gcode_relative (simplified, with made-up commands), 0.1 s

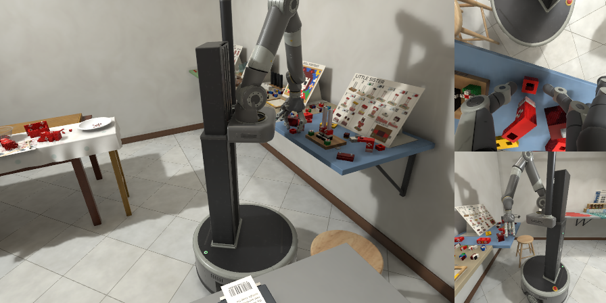R 258 271 812, -1 0 -100, -72 69 0, 52, tips 0 -39 176, 30 124 157, 0 36 178, -30 121 160. Base. Camera 209 -1232 1427, -19 87 -45, 98 18 -7

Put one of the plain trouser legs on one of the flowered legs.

G91 G1 X-0.1 Y0.1 Z-1.5 A0.0 B0.0 C0.0 S29.5
M100 (thumb) 0.0 3.3 0.0
M100 (middle) 0.0 -3.9 0.0
